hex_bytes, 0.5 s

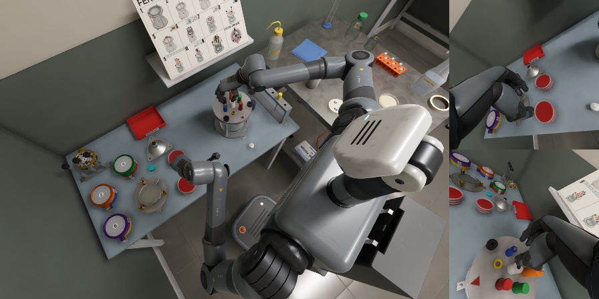R -3 794 601, -2 100 0, -99 -2 10, 32, tips 17 23 124, 26 71 124, 6 71 125, -13 40 66. L -166 799 263, -1 100 -1, 79 1 -61, 37, tips 17 -20 124, 26 -73 125, 6 -73 125, -13 -40 66. Base. Camera 1043, -2 92 40, 100 2 0

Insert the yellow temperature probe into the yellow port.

5FF2A477B82B7F43ABAA18008008008008008008008008008008008008008008008008008009DB800800800800800800800800800800800800800800800
